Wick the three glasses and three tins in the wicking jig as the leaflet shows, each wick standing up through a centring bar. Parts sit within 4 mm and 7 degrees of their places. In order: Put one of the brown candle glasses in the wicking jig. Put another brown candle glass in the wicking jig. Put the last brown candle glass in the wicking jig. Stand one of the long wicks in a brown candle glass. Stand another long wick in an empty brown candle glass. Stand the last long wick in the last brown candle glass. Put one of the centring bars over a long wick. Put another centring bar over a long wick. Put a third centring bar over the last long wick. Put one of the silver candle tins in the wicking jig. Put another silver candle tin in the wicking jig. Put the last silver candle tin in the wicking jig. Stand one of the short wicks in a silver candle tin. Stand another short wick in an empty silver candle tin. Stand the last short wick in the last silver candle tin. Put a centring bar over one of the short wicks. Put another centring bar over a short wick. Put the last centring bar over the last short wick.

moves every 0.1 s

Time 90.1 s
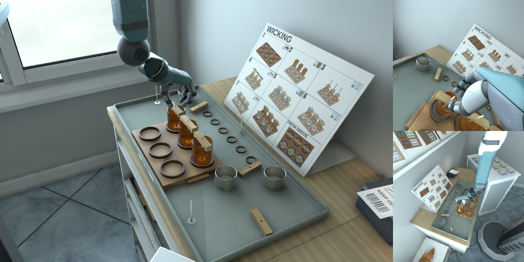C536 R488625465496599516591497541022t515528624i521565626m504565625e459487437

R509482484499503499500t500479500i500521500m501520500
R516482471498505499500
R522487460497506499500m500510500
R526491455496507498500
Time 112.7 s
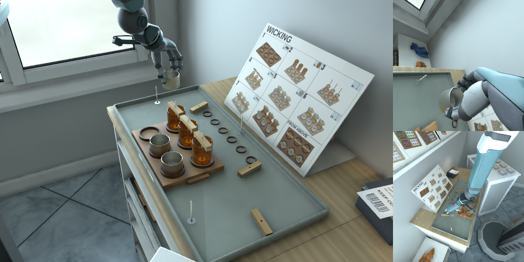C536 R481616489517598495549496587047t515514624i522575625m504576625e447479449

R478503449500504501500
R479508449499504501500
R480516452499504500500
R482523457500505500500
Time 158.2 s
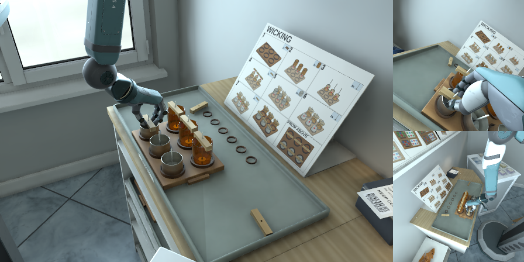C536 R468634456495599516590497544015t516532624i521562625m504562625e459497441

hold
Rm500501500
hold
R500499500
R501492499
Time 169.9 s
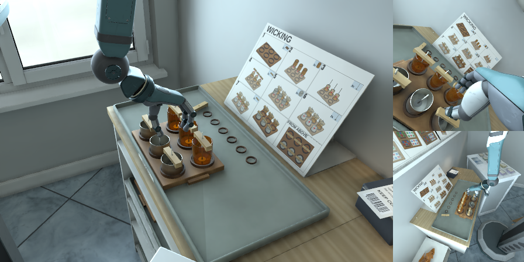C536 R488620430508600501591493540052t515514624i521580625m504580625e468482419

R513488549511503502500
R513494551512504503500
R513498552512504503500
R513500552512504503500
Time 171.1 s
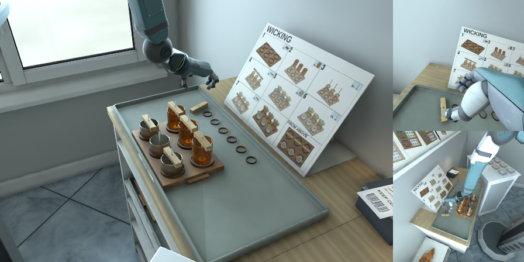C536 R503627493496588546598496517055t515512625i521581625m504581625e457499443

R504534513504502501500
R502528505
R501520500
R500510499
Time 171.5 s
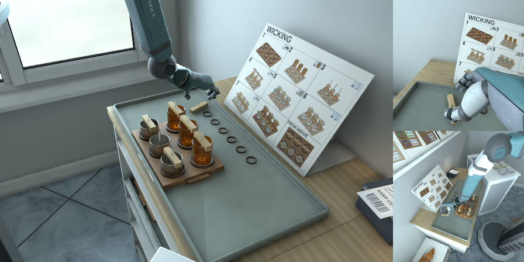C536 R504639498495587550599497515055t515512625i521581625m504581625e456513444

hold
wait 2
R501500499
hold
hold
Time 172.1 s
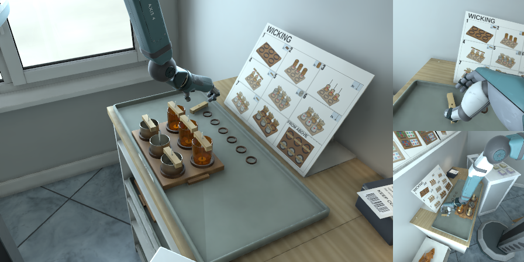C536 R505639497496587550599496515055t515512625i521581625m504581625e456514444

hold
R500509499
R500518499
R500519500
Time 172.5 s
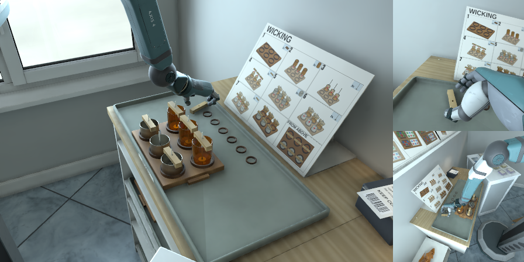C536 R505644497496587550599496515055t515512625i521581625m504581625e456518443

R500513500501501500500
R500507499
R500503499500500500500
hold
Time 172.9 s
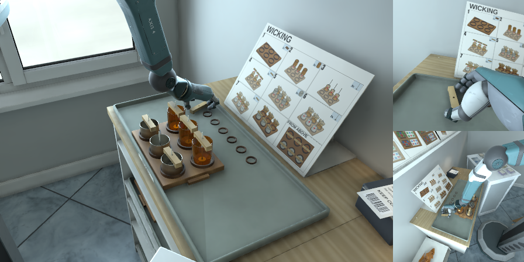C536 R505647497496586550599496515055t515512625i521581625m504581625e455522443

hold
R500499502495495498500t500507500i500494500m500494500
R500499504490490496500t500514500i500488500m500488500
R500499506488487494500i500488500m500488500
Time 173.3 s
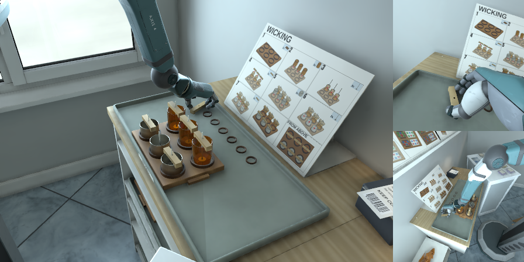C536 R505647498495590543597495522042t515518625i521575625m504575625e455521443

R500500506488486494500t500511500i500489500m500490500
R499500506488486495500t500505499i500497500m500499500
R499500506488486495500t500502500i500497500m500497500
R499500506489486495500t500503499i500497500
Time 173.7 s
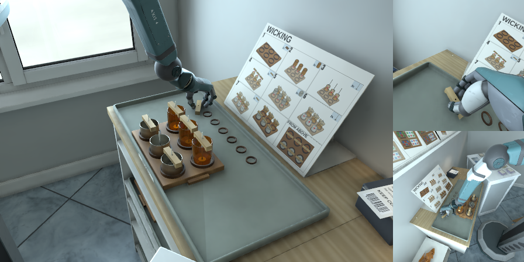C536 R504647500496597524589493545024t515527624i521566625m504567625e454520445

R500500506489486495500t500509498i500493498m501496499
R499500506489485495500t500502500i500498500m500499500
R499500506489485495500t500506499i500496499m500498500
R499500505491487495500t500511497i499494498m500497499
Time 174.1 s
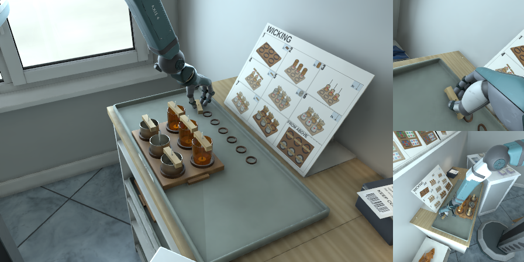C536 R504647502500600507577495564019t516530624i521563625m504564625e453520446

R500500504493490497500t500509497i500495498m500498499
R500500502496495498500t499507498i500496499
Rt498504500i500497500m500500501
Rt497503500m500501501
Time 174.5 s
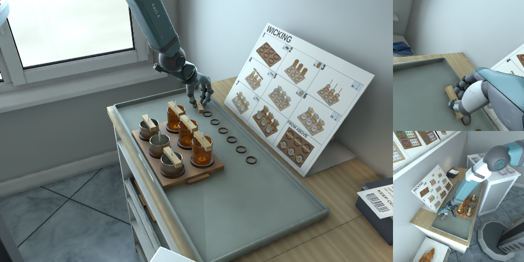C536 R504647502502600503572496569018t517531624i521564625m504563624e452520446

R500500501500500500500t497503499
Rt497502499i500498499
R500501500t497501499m500501500
Rt498503499
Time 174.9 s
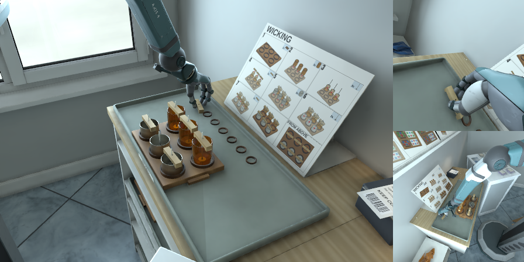C536 R504647502502600503572496569020t516529624i521564625m504564625e452521446

Rt498508498i500495499m500499499
Rt499514496i500492498m500496499
Rt499515496i500491498m500496499
R500498500i500490497
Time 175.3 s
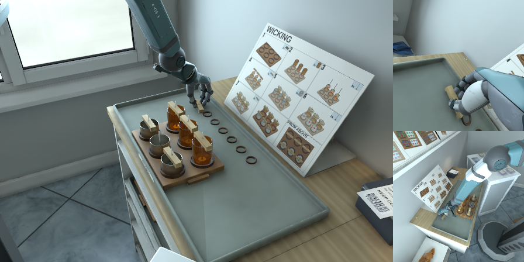C536 R504647502502600503572497569015t517532624i521564625m504560624e452521446

R500488500t498513496
R500475500
R498463496i499491498m500496499
R495455491
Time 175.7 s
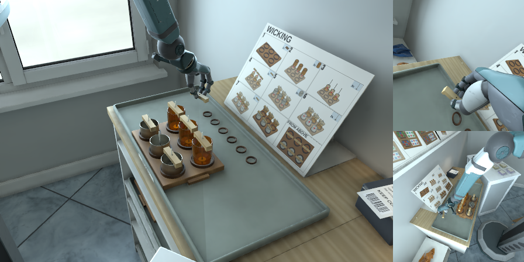C536 R504638501503600503572496569012t514535623i521561625m504562624e453510447

R493453483500501500500t502511497m501494498
R490457475500502501500
R486465466499503501500
R483474459499504501500t503513496
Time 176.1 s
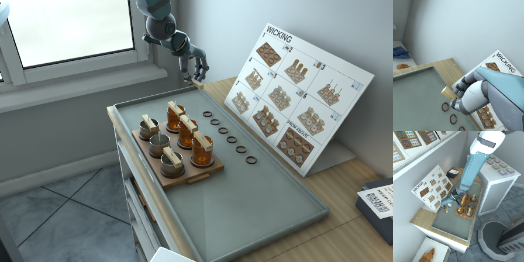C536 R499619489503600503574496567011t514534623i521560625m505560624e454488444

R481483454500504501500
R480491452500505501500
R480497451499505501500
R480500451499506500500
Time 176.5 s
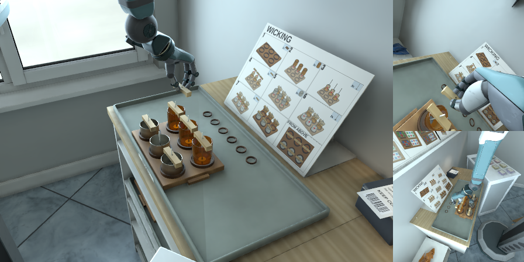C536 R491615469503600503579496561011t515534624i521560625m505560624e456478438

R480501450500506500500
R481502450500507500500
R481506451499507501500
R481510453499507501500
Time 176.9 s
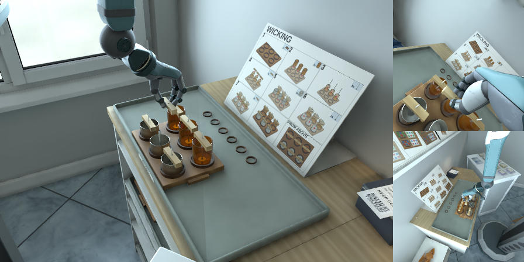C536 R482617449503600502585497552011t515534624i521560625m505560624e460477432

R484514460500507500500
R488517468500506500500
R493517479
R497515490499502500500
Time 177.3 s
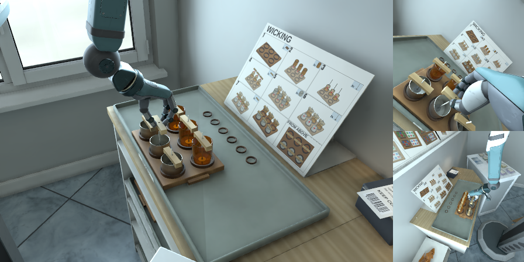C536 R477624437503600502588496546011t515534624i521560625m505560624e465484427

R500509496
hold
R500500499
hold
Rt503513496
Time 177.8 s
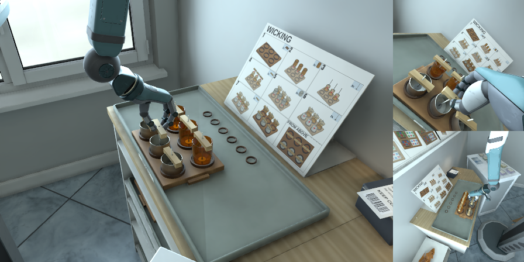C536 R478625437503600502589497546011t515534624i521560625m505560624e466487427

R500500500500500500500
hold
hold
R499504502501498497500
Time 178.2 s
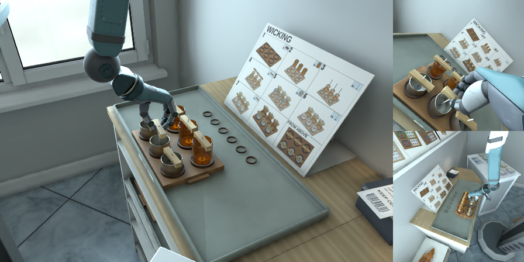C536 R478625437503600502589497546011t515534624i521560625m505560624e466487427

R497508504502497494500
R498511503
R499512501501499498500
R500514500
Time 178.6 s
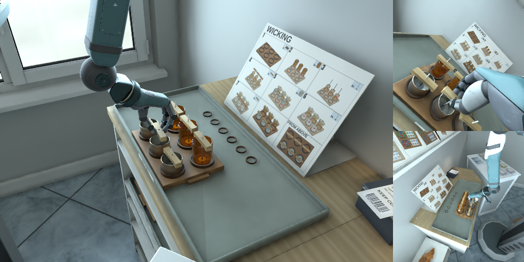C536 R477629438508600503587491548011t516534624i521560625m505560624e467493428

R500514500
R500512500
R499509500
hold
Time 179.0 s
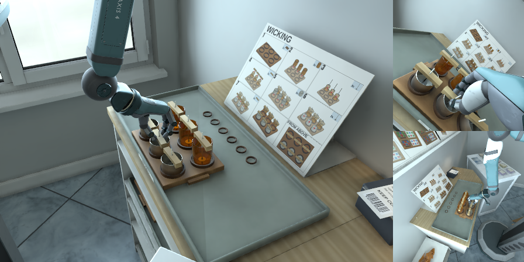C536 R477634438509600504587490548011t516534624i521560625m505560624e467499428

R500501500
hold
hold
Rt502510497i500494498m499496498
Rt501504499i500498499m500499499
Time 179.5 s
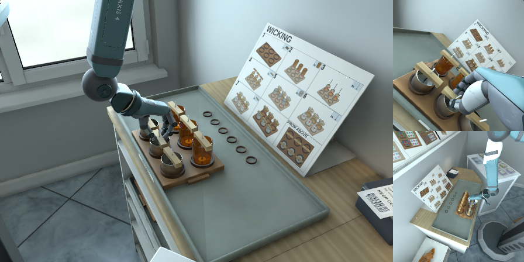C536 R477635438509600504587490548011t516534624i521560625m504560624e467499429

Rt500499500i500501500m500501500
Rt500497500i500502500m501503500
Ri500502500
hold
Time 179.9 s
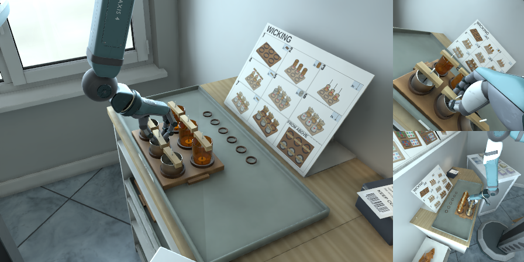C536 R477635438509600504587490548017t516531624i521563625m505562624e467499429

Ri500501500
R500499500t500499500i500501500m499501501
R500498499i500501500m499502501
R499495499t500498501i500501500
R500493500
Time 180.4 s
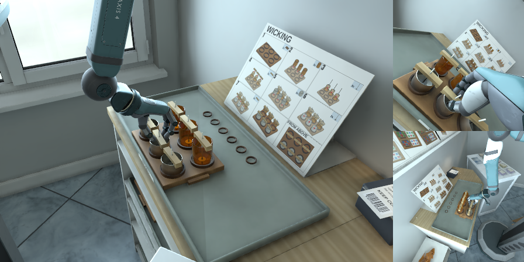C536 R477634438509600504587490548020t515530624i521564625m504564625e467498428

R501492500
R501493500
R500496500
hold
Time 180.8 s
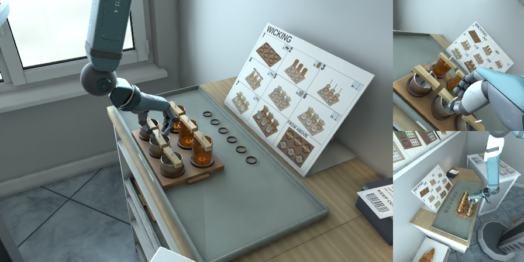C536 R477631438509600504587490548021t515529625i521565625m504564625e467495428

hold
R500488500t500496500i500505500m500505500
R499476499t500484500i500517500m500516500
R495467497500500501500t500476500i500524500m500519501
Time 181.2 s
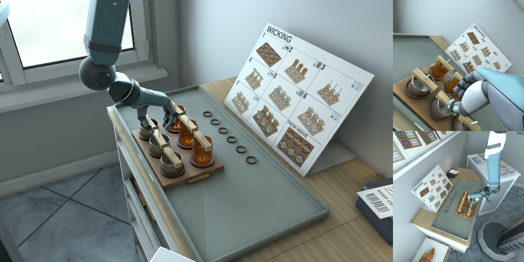C536 R477626438509600504587490548033t515523625i521571625m504571625e466490428

R491463494500501501500m500518500
R489464493500501501500m500511500
R488469493500501502500
R490477494
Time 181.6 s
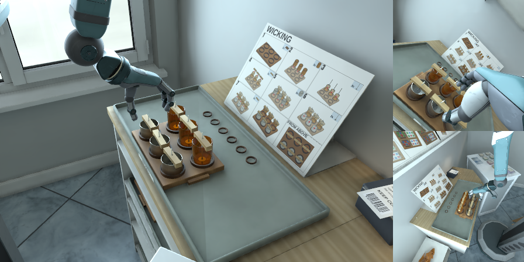C536 R472611435507600504588492547070t515504625i521589625m504589625e463475426

R493485496
R497493498
hold
hold
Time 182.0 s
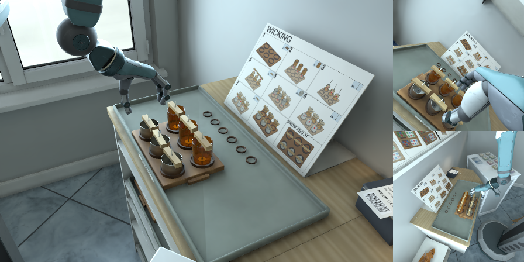C536 R471607434507600504588492547071t515504625i521589625m504589625e461471425

hold
hold
hold
hold
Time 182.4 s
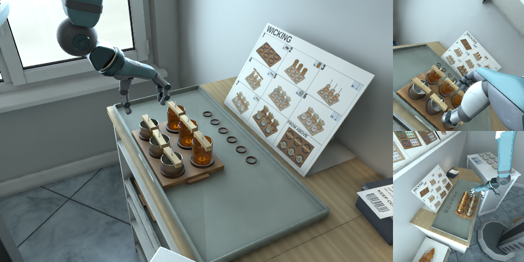C536 R471607434507600503588493547071t515504625i521589625m504589625e461471425

hold
hold
hold
hold
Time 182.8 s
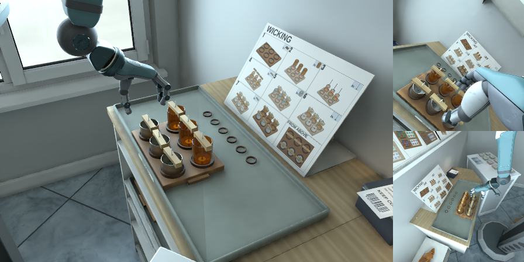C536 R471607434507600503588493547071t515504625i521589625m504589625e461471425

done
